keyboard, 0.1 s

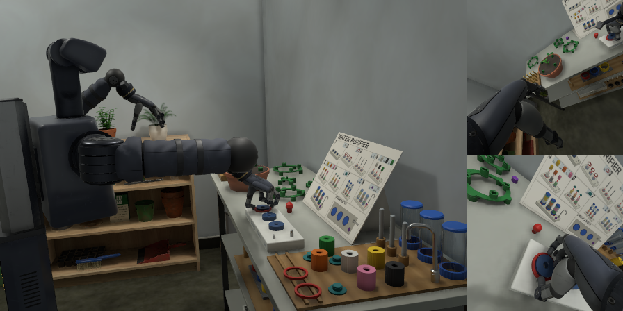R 78 463 1342, 1 100 3, 100 -2 4, 33, tips 15 14 110, 15 79 111, 6 45 64, -11 43 57, -22 41 51. L -354 189 1618, 0 100 0, -93 0 -38, 96, tips 15 12 123, 21 -106 124, 4 -106 125, -13 -107 122, -28 -104 102. Base. Camera 502, -1 20 98, 100 5 0

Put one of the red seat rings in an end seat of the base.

R> x15
